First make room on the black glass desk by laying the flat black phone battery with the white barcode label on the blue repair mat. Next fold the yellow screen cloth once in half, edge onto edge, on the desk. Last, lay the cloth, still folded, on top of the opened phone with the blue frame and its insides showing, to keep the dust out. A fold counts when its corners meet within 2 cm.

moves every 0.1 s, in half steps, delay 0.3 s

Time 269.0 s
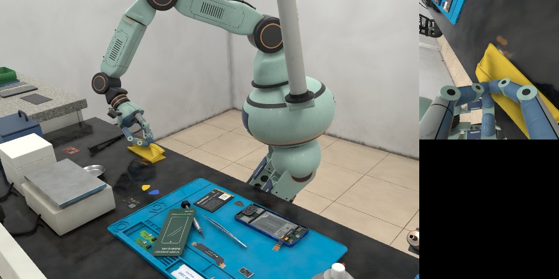C525 R443629539554566447453575546000t500494644i508503644m492503645e463521584

R496476487505508505500
R503480496505506505500
hold
hold
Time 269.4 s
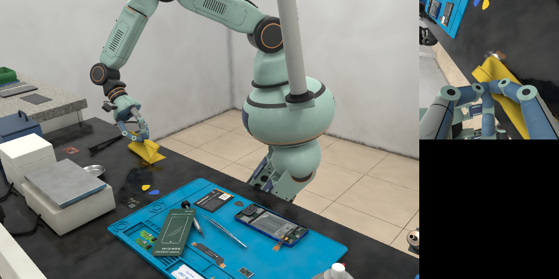C525 R441624535548569446454572551000t500494644i508503644m492503645e466516582

R500500500
hold
hold
hold
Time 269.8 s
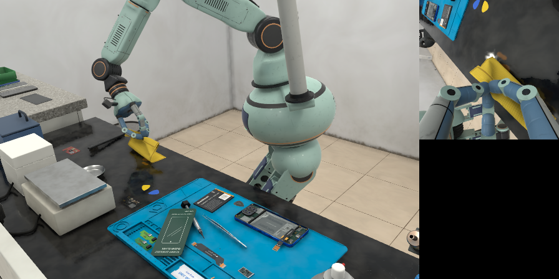C525 R441622535546571446454571554000t500494644i508503644m492503645e468512582

hold
hold
hold
hold
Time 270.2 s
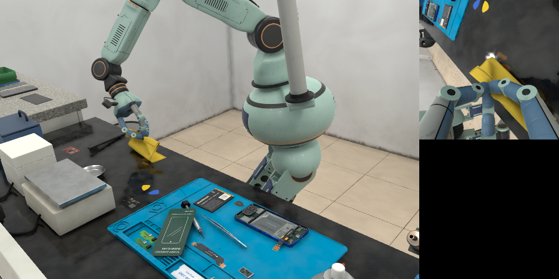C525 R441622535546571446454571554000t500494644i508503644m492503645e468512582

hold
hold
hold
hold
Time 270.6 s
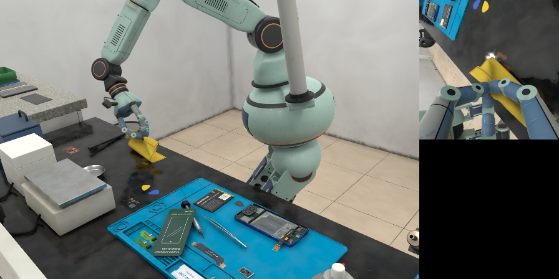C525 R441622535546571446454571554000t500494644i508503644m492503645e468512582

hold
hold
hold
hold
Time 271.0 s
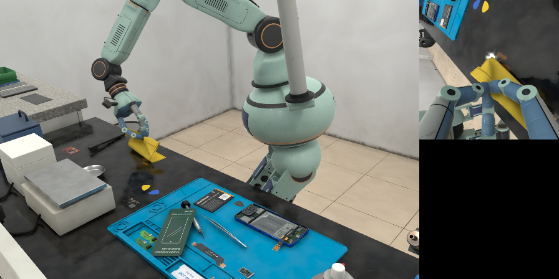C525 R441622535546571446454571554000t500494644i508503644m492503645e468512582

hold
hold
hold
hold
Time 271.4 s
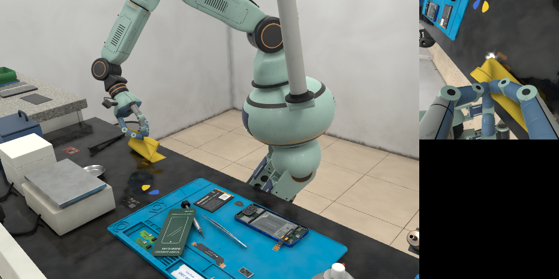C525 R441622535546571446454571554000t500494644i508503644m492503645e468512582

hold
hold
hold
hold
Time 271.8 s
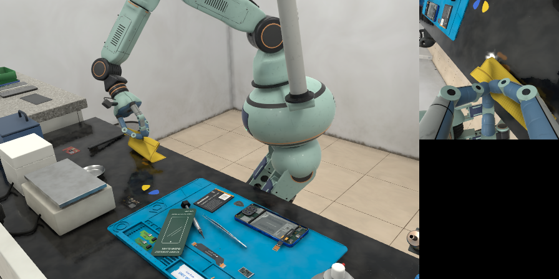C525 R441622535546571446454571554000t500494644i508503644m492503645e468512582

hold
hold
hold
hold
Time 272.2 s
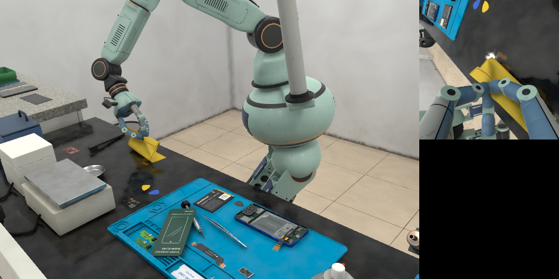C525 R441622535546571446454571554000t500494644i508503644m492503645e468512582

hold
R509510507500502500500
R520518517500504500500
R523524522498506500500
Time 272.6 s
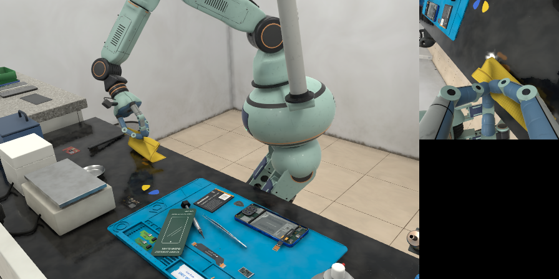C525 R441622535546571446454571554000t500494644i508502644m492503645e468512582

R523528522496504497500
R520530517497502495500
R516530513497502495500
R512530512494502497500
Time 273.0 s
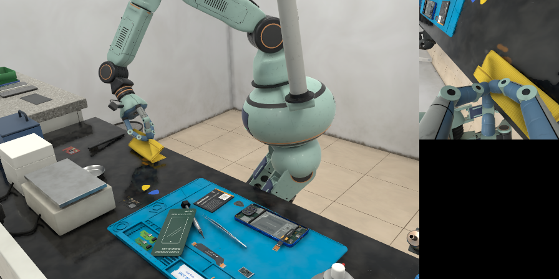C525 R446627539545569444456572554000t500494644i508502644m492503645e467513585

R510528512494502497500
R507516507
hold
hold
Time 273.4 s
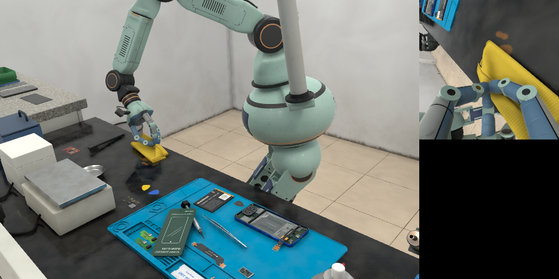C525 R448632542546566441459575552000t500494644i508502644m492503645e465516586

hold
hold
hold
hold
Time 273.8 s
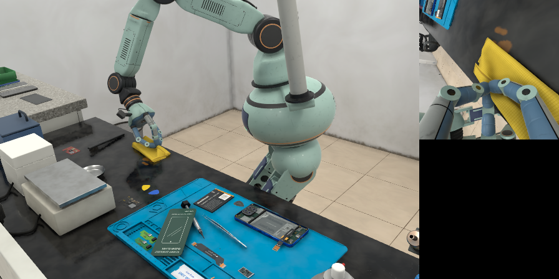C525 R449634542546566440460575552000t500494644i508502644m492503645e464518587

hold
hold
hold
hold
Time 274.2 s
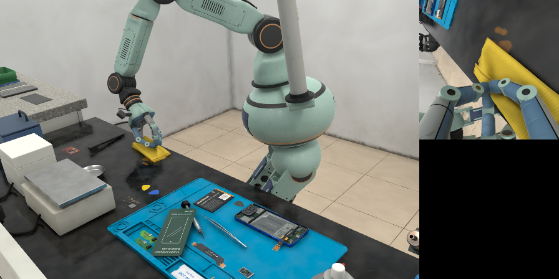C525 R449634542546566441460575552000t500494644i508502644m492503645e464518587

hold
hold
Rm509496495
hold
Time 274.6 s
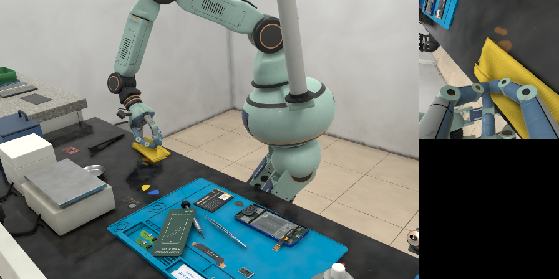C525 R449634542546566441460575552000t500494644i508503645m492504645e464518587

hold
hold
hold
hold
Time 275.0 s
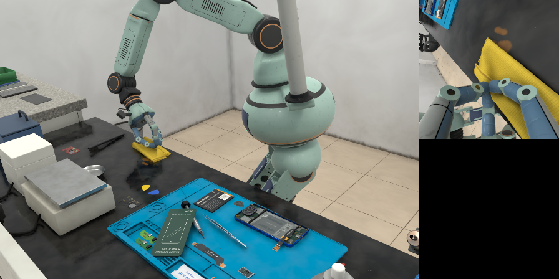C525 R449634542546566441460575552000t500493644i508503645m492503645e464518587

hold
hold
hold
hold
